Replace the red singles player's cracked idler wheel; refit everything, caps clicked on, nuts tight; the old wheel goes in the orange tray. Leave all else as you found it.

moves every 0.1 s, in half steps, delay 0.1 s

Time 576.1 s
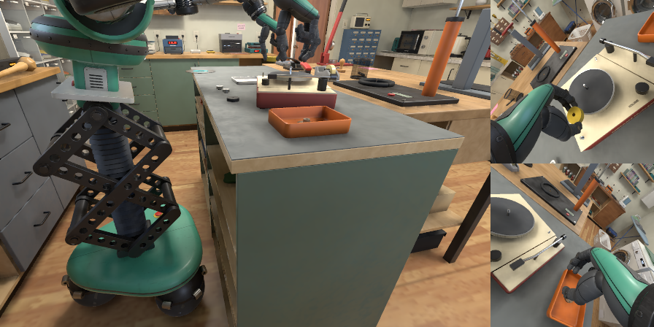C528 R530510412500600500596500527035t515522624i524572626m506572626r490540566l478539559e458483337 L526516486499600500402499520028t515476624i524432625m506433625r490457556l478458551e439472549

R508498480502488499500 L554474448501524497500
R505498487502492499500 L541480460501518497500
R504498492500494500500 L526486475499512498500
L514494488500506500500
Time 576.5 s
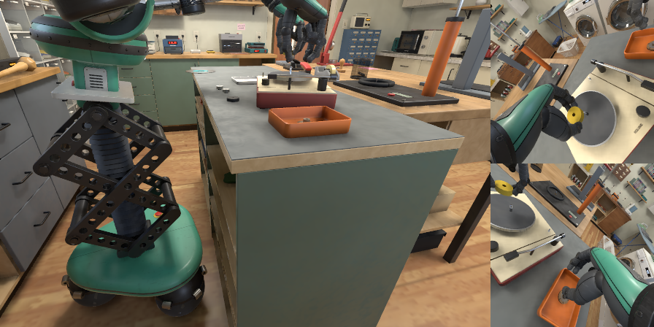C528 R532510407500600500594500535035t515522624i524572626m506572626r490540566l478539559e454484336 L537511475500600500407500537028t515476624i524432625m506433625r490457556l478458551e448472535

R500498500
hold
hold
hold
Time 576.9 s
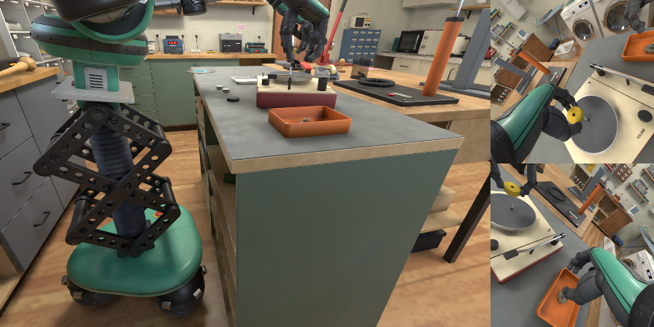C528 R532510407500600500593500537035t515522624i524572626m506572626r490540566l478539559e455484336 L539510473500600500408500540028t515476624i524432625m506433625r490457556l478458551e449473532

Lt501480495m500509497
hold
hold
L500514500
L501530497
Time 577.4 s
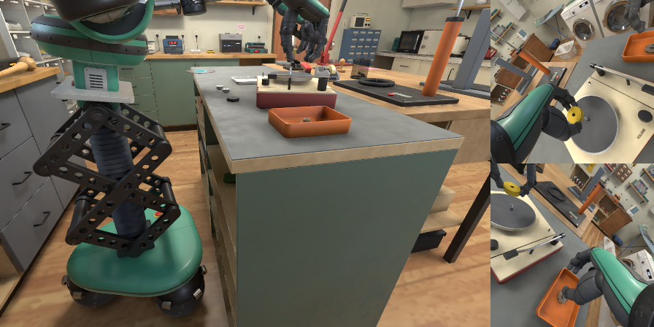C528 R532510407500600500593500537035t515522624i524572626m506572626r490540566l478539559e454484336 L539510473500600500408500540028t515476624i524432625m506432625r490457556l478458551e449473532

L501538497e499512503
L501536497e499510503
L500528500
L500520500
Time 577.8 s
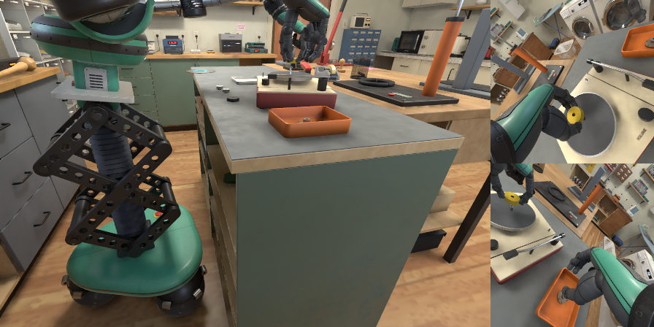C528 R532510407500600500593500537035t515522624i524572626m506572626r490540566l478539559e455484336 L539518472500600500408500540028t515476624i524432625m506432625r490457556l478458551e449475532

L500512500
L498510501
L498508501
L500508500
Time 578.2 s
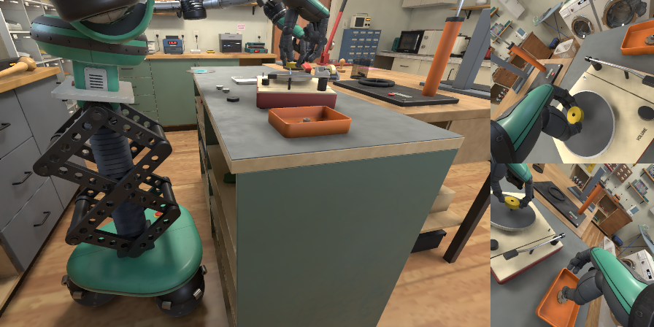C528 R532510407500600500593500537035t515522624i524572626m506572626r490540566l478539559e455485336 L539521473500600500408500540028t515476624i524432625m506432625r490457556l478458551e449477532

hold
hold
hold
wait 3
L498498501t500481495
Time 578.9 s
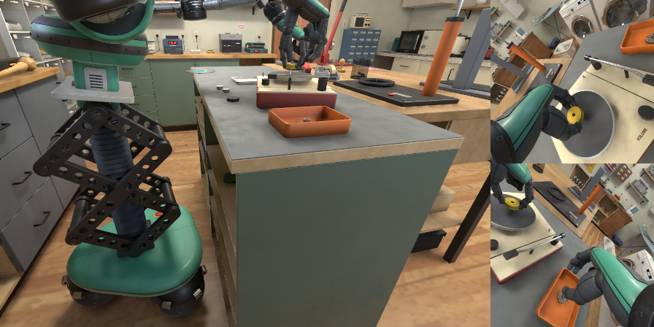C528 R532510407500600500593500537035t515522624i524572626m506572626r490540566l478539559e455485336 L540522473500600500408500540028t515476624i524432625m506432625r490457556l478458551e449477532

hold
hold
hold
L500504500
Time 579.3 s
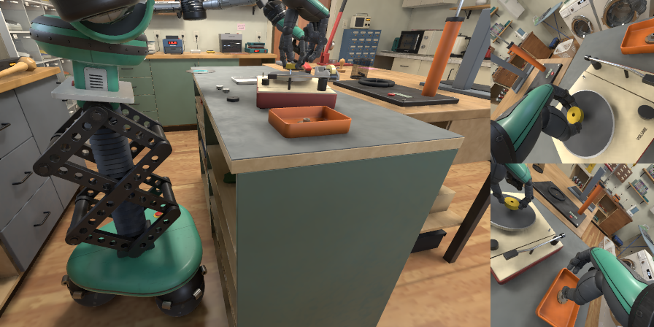C528 R532510407500600500593500537035t515522624i524572626m506572626r490540566l478539559e455485336 L539521473500600500408500540028t514475624i524432625m506432625r490457556l478458551e449477533

L500508500
L500512500
L500512500
L500512500
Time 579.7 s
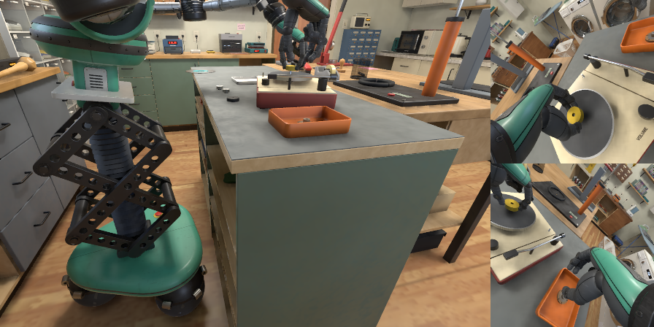C528 R532510407500600500593500537035t515522624i524572626m506572626r490540566l478539559e455485336 L540523473500600500408500540028t514476624i524432625m506432625r490457556l478458551e449478533

L500512500
L500512500
L500510500
hold
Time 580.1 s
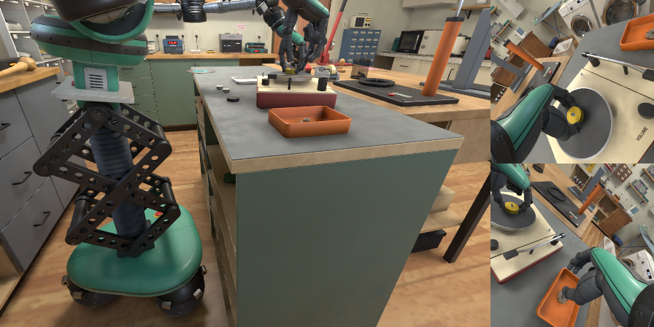C528 R532510407500600500593500537035t515522624i524572626m506572626r490540566l478539559e455485336 L539526473500600500408500540028t514476624i524432625m506432625r490457556l478458551e449479533

Lt502481495
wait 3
R496502508500502500500 L500498500t501490498i499505499m500505499
R490504517500504500500 L500496500t499500500i500501500m500501500
R485506527500506500500 Lt500501500i500499500m500499500
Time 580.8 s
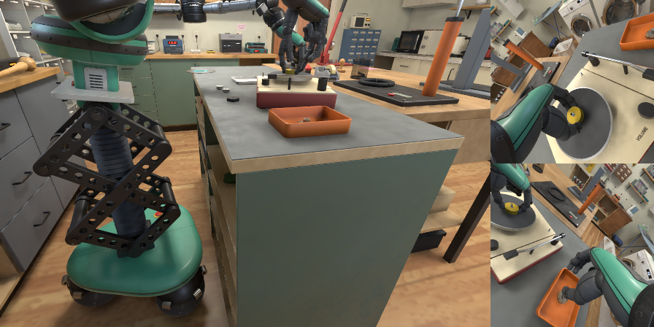C528 R532510407500600500593500536035t515522624i524572626m506572626r490540566l478539559e455484336 L539526473500600500408500540029t514476624i524432625m506432626r490457556l478458551e449479533

R482506534500506500500 Lt500501500i500498500m500498500
R476508543500508500500 Lt500501500i500497500m500498500
R472510548500508500500 Lt500502500i500497500m500497500
R470510552500510500500 L498496501t501507500i500493500m500493500r500500503l500500502
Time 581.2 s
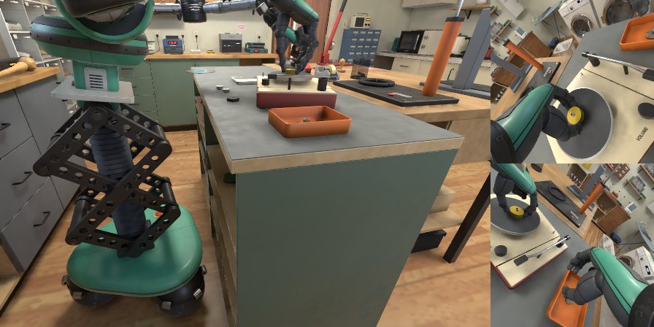C528 R527512415500600500595500531035t515522624i524572626m506572626r490540566l478539559e458482338 L540526473500600500408500540034t514479624i524429625m506430626r490457556l478458551e449479533

R468510553500510500500 L498490501t501505500r500501504l500501503
R468512556500510500500 L500482500r500502507l501502506
R468512556498512501500 L500476500
R467510554500512500500 L498470501r499500503l500500503
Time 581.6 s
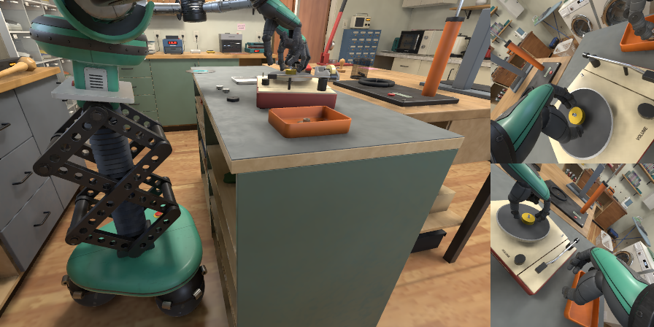C528 R522514425500600500597500525035t515522624i524572626m506572626r490540566l478539559e464480340 L539524473500600500408500540045t515483624i524423626m506423626r490459560l478460554e449479533

R467512554500510500500 L493466507r500500502l500500502
R465512555500510500500e546470539 L474470530500502500500r500500502l500500502e480480538
R465512555498510501500 L452478554500506500500
R463510556500512500500 L434488577500508500500r500500502
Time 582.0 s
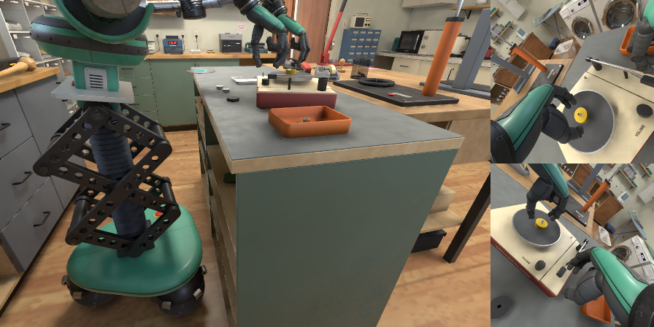C528 R515517436500600500599500517035t515522624i524572626m506572626r490540566l478539559e473475348 L537518475500600500408500540046t515484624i524423626m506423626r490459564l478460558e448475536

R461512556500512500500 L422496587498508501500r500501501
R462510555500510500500 L417500591498508501500e422506595
R462510555498510501500 L416500589499508503500m501500499e416506586
R462510555500512500500e541472574 L415500585501508502500e413504574
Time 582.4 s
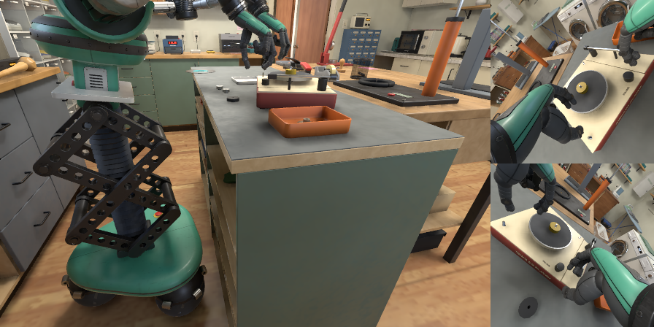C528 R506519450500600500600500508035t515522624i524572626m506572626r490540566l478539559e486468363 L520516494501600500411501546046t515484624i524423626m506423626r490460566l478460559e430476560

R461512556500512500500 L415502582499508503500
R461510556500510500500 L415498582498508501500l500501501
R459514557498510501500 L414502580499508503500
R460512559500510500500 L415500577501508502500
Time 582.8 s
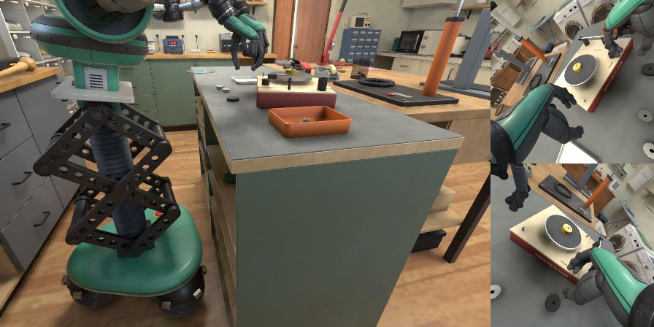C528 R499522460500600500600500501035t515522624i524572626m506572626r490540566l478539559e492465376 L505516509501600500413501550046t515484624i524423626m507423625r490460566l478461559e415478570

R458512560500510500500e520488597 L415500575499508503500
R457512561500512500500e514488599 L414500573499508503500
R460512561500512500500e507492599 L414500573498508501500
R461518560500510500500e503496590 L411502573498508501500
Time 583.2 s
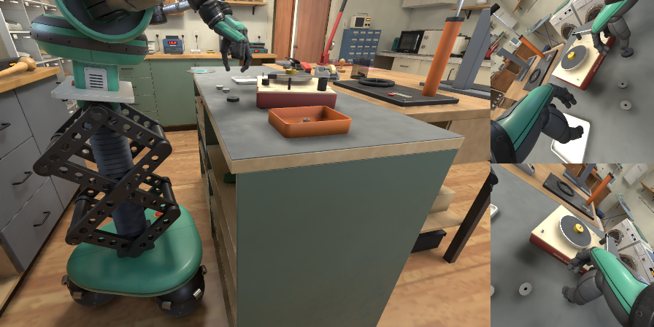C528 R490524472500600500600500493035t515522624i524572626m506572626r490540566l478539559e497462396 L488516525500600500416500554046t515484624i524423626m507423625r490460566l478461560e394480577

R465526555500508500500e494484587 L413500571501508502500
R474534540500506500500e492492566 L415498570501508502500
R483536524500504500500e496506544 L417504566498508501500
R492534513e499514527 L432520553498508501500
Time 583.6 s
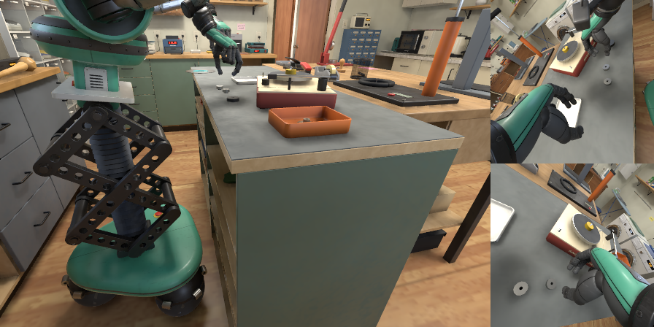C528 R483530484500600499599500487035t515522624i524572626m506572626r490540566l478539559e496461413 L470516540501600500419500559046t515484624i524423626m507423625r490460566l478461560e372481577

R496530505 L452536540
R499522503 L474540522
R500512500 L490532510
R500506500 L498516501
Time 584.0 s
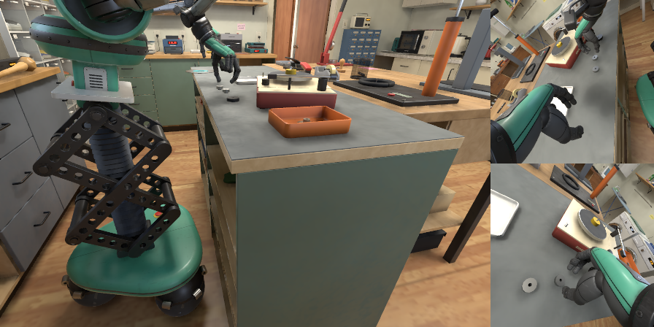C528 R482536486500600499599500486035t515522624i524572626m506572626r490540566l478539559e496464418 L459523549500600500421501562046t515484624i524423626m507423625r490460566l478461560e359481574

hold
hold
hold
hold
R499512503
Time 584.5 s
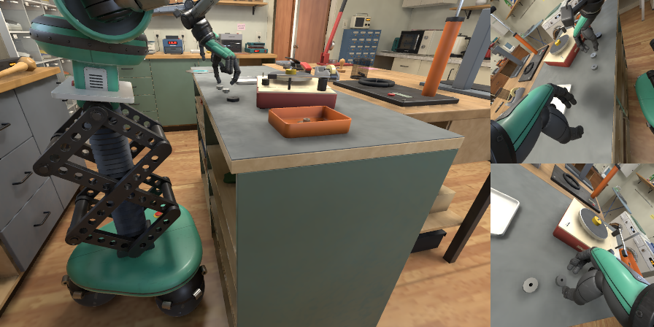C528 R482537486500600500599500486035t515522624i524572626m506572626r490540566l478539559e496464418 L459524549500600500421500562046t515484624i524423626m507423625r490460566l478461560e359481574

R499526506
R499534506
R499530503
R500524500
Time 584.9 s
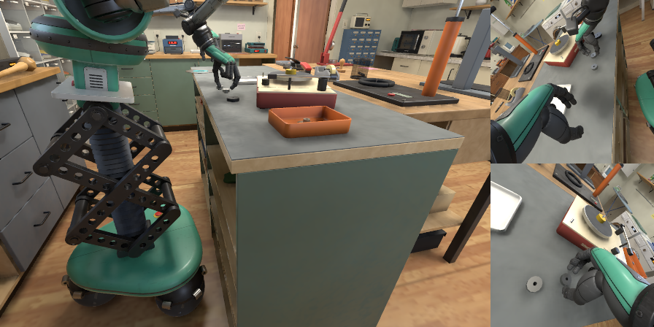C528 R482542487500600499599500486035t515522624i524572626m506572626r490540566l478539559e497466420 L459524549500600500421500562046t515484624i524423626m507423625r490460566l478461560e359481575

R500516500
hold
hold
hold
Rt500506500i500494500m500494500
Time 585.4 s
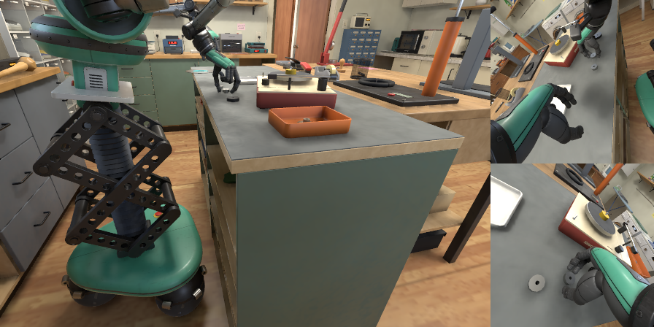C528 R482545487500600500599500486035t515522624i524572626m506572626r490540566l478539559e497468421 L459524549500600500421500562046t515484624i524423625m507423625r490460566l478461560e359481575

hold
Rt500506500i500493500m500494500
Rt500505500i500493500m500494500
Rt500505500i500493500m500494500
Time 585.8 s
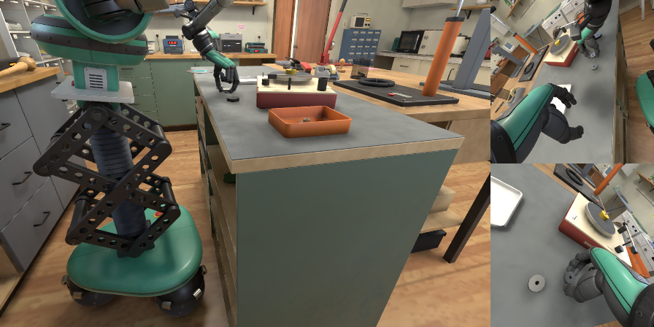C528 R482545487500600500599500486022t515528625i524566626m506565626r490540566l478539559e497468421 L459524549500600500421500562046t515484624i524423626m507423625r490460566l478461560e359481575

Rt500499500i500492499m500497499
Rt501509498i499494498m500496498r500500499l501500499
Rt502519494i498491497m500493496r500500497l501500497
Rt503528490i497489496m500490496
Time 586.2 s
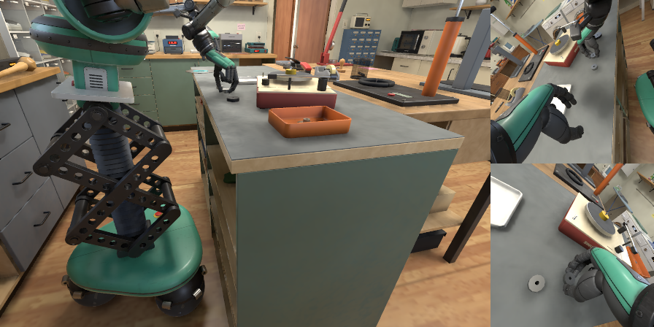C528 R482545487500600500599500486019t515528625i524563626m506562625r490540565l479539559e497468421 L459524549500600500421500562046t515484624i524423626m507423625r490460566l478461560e359481575

Rt503525491i498488496r500500497l501500497
R500498500t503525491i498486495m500489496r500500497l501500498
R502492499l500500498
R500486500m499489495r500500497l500500498
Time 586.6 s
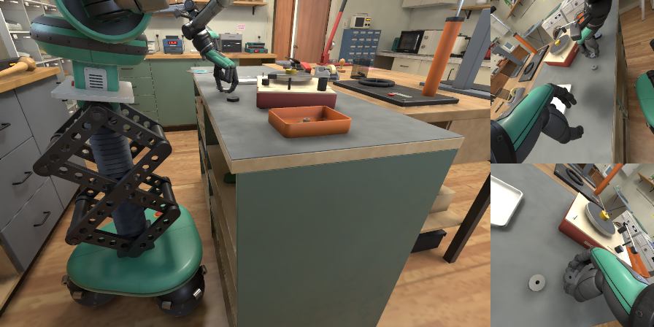C528 R482545487500600500599500486017t515530624i525563626m507562625r490540561l479539555e497468421 L459524549500600500421500562046t515484624i524423626m507423625r490460566l478461560e359481575

R500480500
R500476500r500501497l500501498
R500476500
R500482500
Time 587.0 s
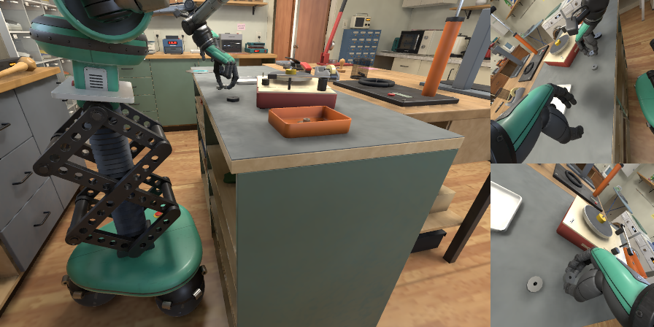C528 R482541487500600500599500486017t515530624i525563626m506561625r490540558l479540553e497467420 L459524549500600500421500562046t515484624i524423626m507423625r490460566l478461560e359481575

Rr499501499l500501499e499490498
hold
hold
Rr500501499l500501499
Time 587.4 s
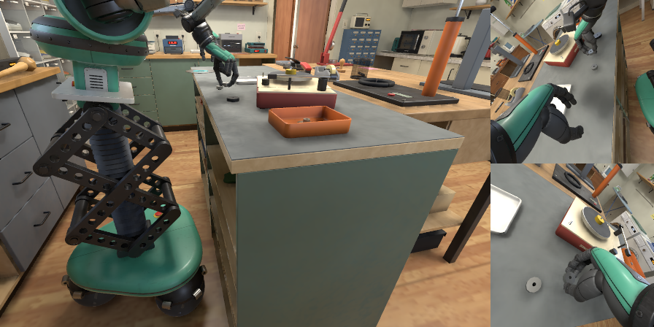C528 R482539487500600500599500486017t515530624i525563626m506561625r490541557l478541552e496465419 L459524549500600500421500562046t515484624i524423625m507423625r490460566l478461560e359482575

R502488499 L501500494t500495500i500505500m500504500
R502468499 L503504486
R513444494500494500500 L508506476t500499500i500501500m500501500
R528426488500486500500 L512508465t501494499i500503499m500502499l501500499
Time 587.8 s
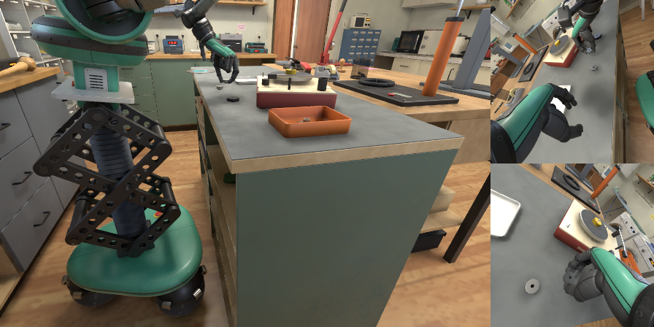C528 R482535486500600499599500486017t515530624i525563626m506561625r490542556l478542551e496464418 L460525547500600500421500562038t515480624i524427625m507426625r490460566l478461560e359482575

R552426477501472502500 L514510454t500498500i500501500m500502500l501500500
R577444464501460502500e498480380 L516512445t500494499i500504500l500500499
R595468455503452501500e492500365 L520514440t501488498i499507499m499506499r500500497l500500498
R603484452502448499500e486522366 L522516437t500501500i500499500m500500501r500499500l500499500
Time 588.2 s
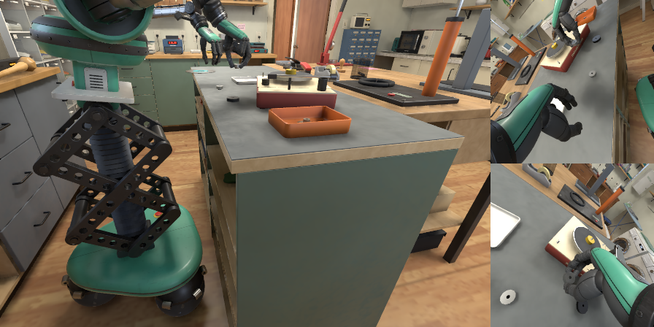C528 R495522481500600500600500509017t515530624i525563626m506561625r490542556l478542551e496459401 L463527537500600500421500562032t515476624i524430625m507428625r490460566l479461559e364482576

R603496452500446500500e479532374 L521516435m500499501r500500501l500500501
R603500452500446500500e473536390 L519516436
R604498453502446499500e470536407 L520514438i500499500m500499500
R604498451502446499500e472532427 L519516436e557502502
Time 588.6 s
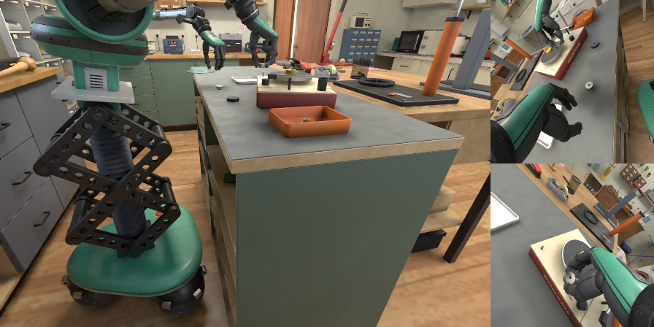C528 R516520471499600499589501545017t515530624i525563626m506561625r490542556l478542551e492464376 L467531524500600500421500562034t515477624i524428625m506429626r490460566l478461560e373484577

R604500451502446499500e477528448 L519518436e559502501
R607498451502446499500e486522469 L520514438502500499500
R605500452502446499500e497522488 L518514442
R605498452501446497500e508518509 L517512450
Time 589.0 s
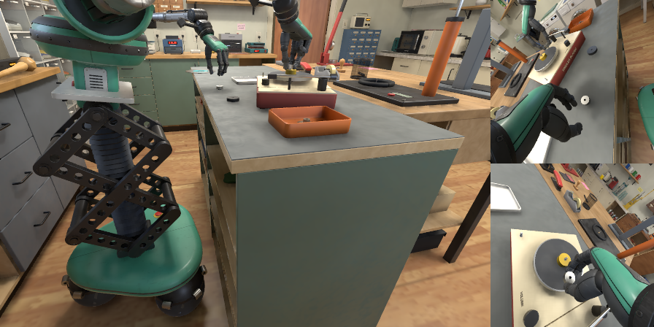C528 R538520461499600500565501576017t515530624i525563626m506561625r490542556l478542551e488470365 L471534511500600500421500562034t515478624i524428625m506428625r490460566l478461560e384484578

R598498455501448497500 L513510459
R585496461501454497500 L509508467
R563498469501466497500 L508506476
R541498479501478497500 L504504485
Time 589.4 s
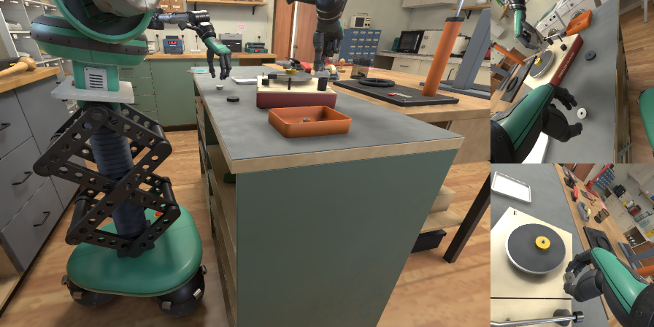C528 R558520452500600500536500593017t515530624i525563626m506561625r490542556l478542551e491474369 L474536502500600500421500562034t515478624i524428625m506428625r490460566l478461560e394485577

R522498490499488498500t504525491i497485495m500490496r500501499 L502502492
R508498497499494498500
hold
hold
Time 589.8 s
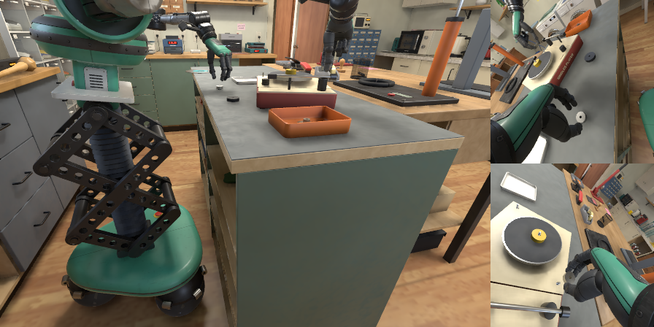C528 R562520451500600500528500596017t515530624i525563626m506561625r490543556l478542551e493475373 L474537501500600500421500562034t515478624i524428625m506428625r490460566l478461560e396486576

hold
hold
L501514502
L503528501
L503534501
